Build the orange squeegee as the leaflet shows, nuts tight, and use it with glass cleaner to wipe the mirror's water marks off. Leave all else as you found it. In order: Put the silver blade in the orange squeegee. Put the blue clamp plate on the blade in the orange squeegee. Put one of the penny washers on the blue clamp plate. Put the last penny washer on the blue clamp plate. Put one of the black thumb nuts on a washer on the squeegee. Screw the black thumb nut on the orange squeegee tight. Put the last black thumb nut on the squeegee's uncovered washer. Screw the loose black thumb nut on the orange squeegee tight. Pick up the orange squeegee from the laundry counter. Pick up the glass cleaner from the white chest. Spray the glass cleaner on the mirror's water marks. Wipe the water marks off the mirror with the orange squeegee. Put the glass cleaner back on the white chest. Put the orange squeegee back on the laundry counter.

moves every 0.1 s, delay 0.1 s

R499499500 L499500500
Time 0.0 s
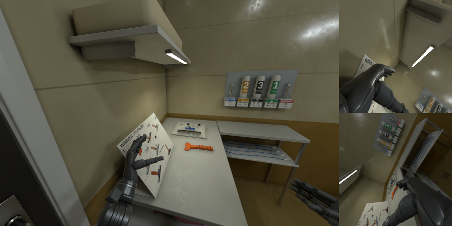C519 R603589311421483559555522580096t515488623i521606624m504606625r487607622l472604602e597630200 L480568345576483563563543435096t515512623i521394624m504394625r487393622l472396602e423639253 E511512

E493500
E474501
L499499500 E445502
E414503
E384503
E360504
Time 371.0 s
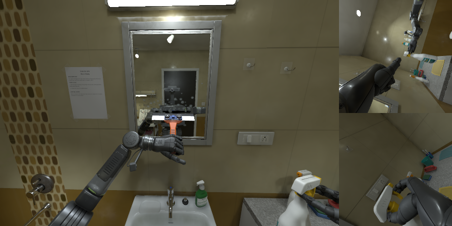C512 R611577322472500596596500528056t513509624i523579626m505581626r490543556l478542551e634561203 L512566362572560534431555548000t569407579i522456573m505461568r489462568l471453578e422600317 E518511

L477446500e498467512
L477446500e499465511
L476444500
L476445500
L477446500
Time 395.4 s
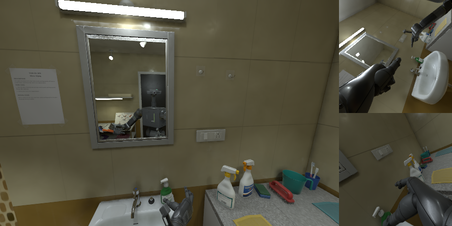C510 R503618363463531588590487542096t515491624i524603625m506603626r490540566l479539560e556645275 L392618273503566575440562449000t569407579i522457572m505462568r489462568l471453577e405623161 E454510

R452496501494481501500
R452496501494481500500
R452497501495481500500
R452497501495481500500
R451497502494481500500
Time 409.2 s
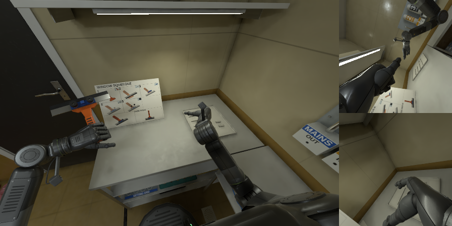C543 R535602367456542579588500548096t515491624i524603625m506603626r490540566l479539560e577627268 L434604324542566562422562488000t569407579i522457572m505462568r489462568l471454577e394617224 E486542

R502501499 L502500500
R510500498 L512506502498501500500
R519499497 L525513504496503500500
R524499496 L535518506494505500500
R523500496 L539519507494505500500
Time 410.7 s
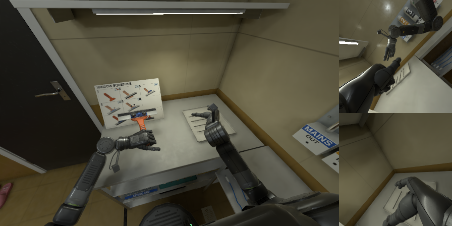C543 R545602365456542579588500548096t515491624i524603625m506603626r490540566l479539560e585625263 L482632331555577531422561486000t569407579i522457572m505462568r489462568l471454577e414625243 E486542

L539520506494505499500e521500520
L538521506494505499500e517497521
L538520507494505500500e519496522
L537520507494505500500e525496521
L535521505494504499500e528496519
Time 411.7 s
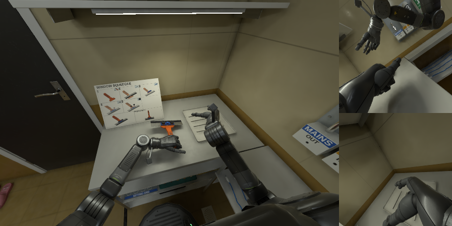C543 R544602365456542579588500548096t515491624i524603625m506603626r490540566l479539560e585625263 L515654335560580506422560485000t569407579i522457572m505462568r489462568l471454577e437622262 E486542

L499515500e500498503
L499511500e498498503
L499508500e500499502
L499507499e502500501
L499505499e502500500
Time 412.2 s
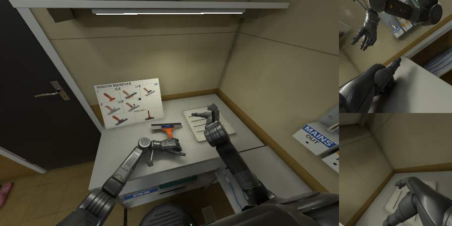C543 R544602365456542579588500548096t515491624i524603625m506603626r490540566l479539560e585625263 L515661336560580506422561485000t569407579i522457572m505462567r489462568l471454577e438621263 E486542

Le501501500
hold
hold
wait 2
R498499500
R497499501
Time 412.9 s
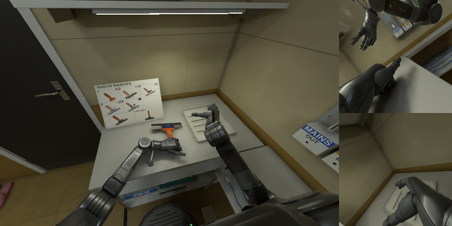C543 R545602365456542579588500548096t515491624i524603625m506603626r490540566l479539560e585625264 L515661336560580507421560486000t569407579i522457572m505462567r489462568l471454577e438621264 E486542

hold
hold
hold
L499504499500500499500i500499497m500498497r500499498
Li500494511m500493516r500493512l500497504
Li500476528m500474534r499474532l498485511e498499502
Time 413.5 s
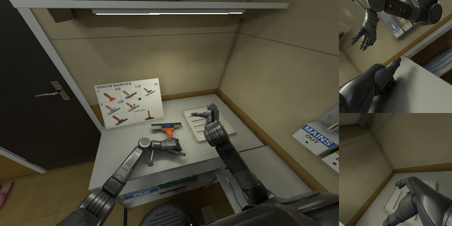C543 R544602365456542579588500548096t515491624i524603625m506603626r490540566l479539560e585625264 L515661336560579507422561485000t569407579i522456573m505462567r489462569l471453577e438621264 E486542

Li501469527m500458541r498463535l498481512
Lt497499500i501470520m500455532r498467523
Lt499500500i501484507m500465514r499478510l498491504
Li501492503m500477505r499488503l499495501
L500501499m500496500r500492502
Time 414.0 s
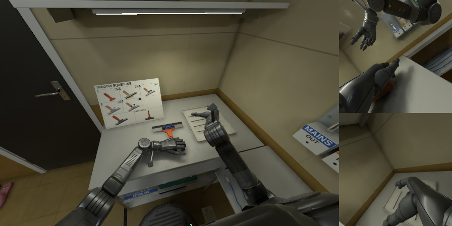C543 R544602365456542579588500548096t515491624i524603625m506603626r490540566l479539560e584625264 L515662336560579507422561486000t564404580i523422605m505410612r487422605l469433591e438621264 E486542

Li500498500m500507499l500499500
Lm500511499r500502500
L500498500m500507499r500505499e497498502
hold
hold
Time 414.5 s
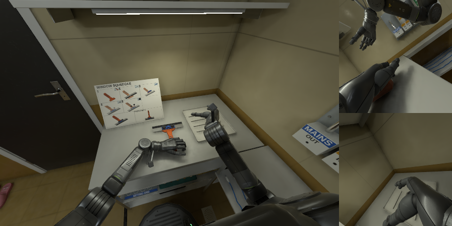C543 R544602365456542579588500548096t515491624i524603625m506603626r490540566l479539560e584625264 L515662336561579507422561486000t564404580i523419605m505415611r487421606l469432591e437620264 E486542

L500499500m500502500
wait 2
L500499500
hold
L501499500
hold
L501498499
hold
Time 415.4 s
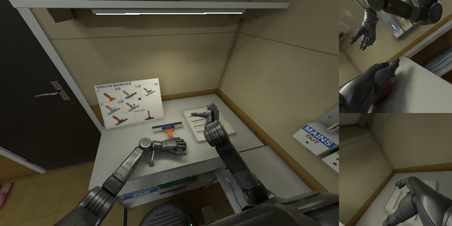C543 R544602365456542579588500548096t515491624i524603625m506603626r490540566l479539560e584625264 L516662336561579507422561486000t564404580i523419605m505417611r487421606l469432591e437620264 E486542

Lm500499500
L500499500
hold
L501498500
hold
hold
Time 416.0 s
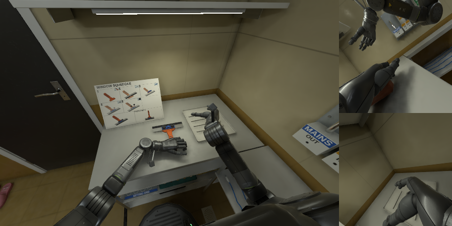C543 R544602365456542579588500548096t515491624i524603625m506603626r490540566l479539560e584625264 L517661336560579507422561485000t564404580i523419605m505416611r487421606l469432591e438620265 E486542

L500498500
hold
hold
L500499500
L501499500
hold
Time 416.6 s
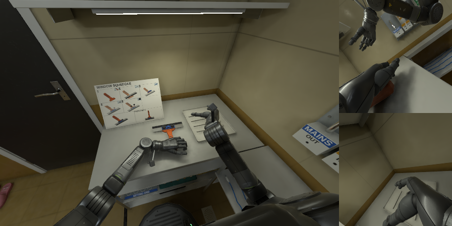C543 R544602365456542579588500548096t515491624i524603625m506603626r490540566l479539560e584625264 L517661336560579507422561486000t564404580i523419605m505416611r487421606l469432591e438620265 E486542

hold
L500498499
hold
L500499500
hold
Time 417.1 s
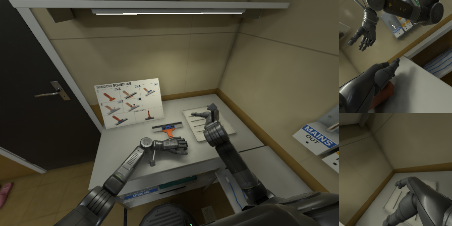C543 R544602365456542579588500548096t515491624i524603625m506603626r490540566l479539560e584625264 L518661336560579507422561485000t564404580i523419605m505416611r487421606l469432591e438620265 E486542

hold
L501498500
L505498500
L508497501e501496505
L508497501e499495507
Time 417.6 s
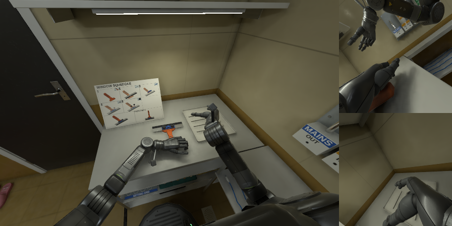C543 R544602365456542579588500548096t515491624i524603625m506603626r490540566l479539560e584625264 L519660336561579507422561485000t564404580i523419605m505416611r487421606l469432591e439620265 E486542

L506494501e498496505
L505489501
L504485500
L502483500
L501485500
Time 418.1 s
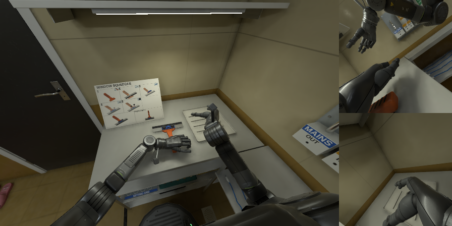C543 R544602365456542579588500548096t515491624i524603625m506603626r490540566l479539560e584625264 L522655337560579507422561485000t564404580i523419605m505416611r487421606l469432591e437618268 E486542

L500491500
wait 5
L499499500
hold
hold
L500499500
hold
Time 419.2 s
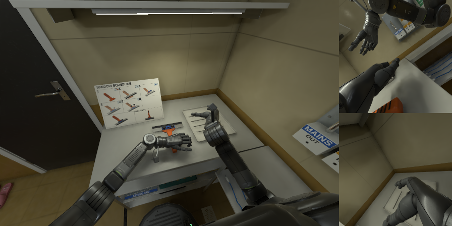C543 R544602365456542579588500548096t515491624i524603625m506603626r490540566l479539560e584625264 L523653337560579507422561485000t564404580i523419605m505416611r487421606l469432591e437618268 E486542

L498494500
L495483499
L490472498
L482465495
L471465493e466494497
